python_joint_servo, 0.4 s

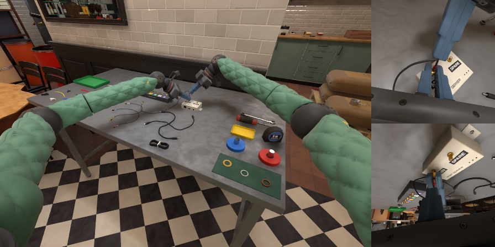R joints 84 4 -75 51 114 -77 -77, 952 227 87, -21 64 -74, -87 -46 -15, 0. L joints 73 52 -72 89 -72 47 -36, 944 243 47, 39 -71 -58, -87 -49 1, 7. Torso joints 569. Camera 151 30 463, 77 22 -59, 28 -96 0
right.servo_j([1.474, 0.063, -1.311, 0.891, 1.987, -1.352, -1.353])
right.gripper.move(0.000)
left.servo_j([1.281, 0.900, -1.252, 1.550, -1.249, 0.821, -0.631])
left.gripper.move(0.007)
torso.move(0.569)

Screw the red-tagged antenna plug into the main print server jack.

right.servo_j([1.473, 0.062, -1.311, 0.894, 1.986, -1.350, -1.351])
left.servo_j([1.262, 0.759, -1.147, 1.267, -0.977, 1.286, -1.212])
left.gripper.move(0.000)
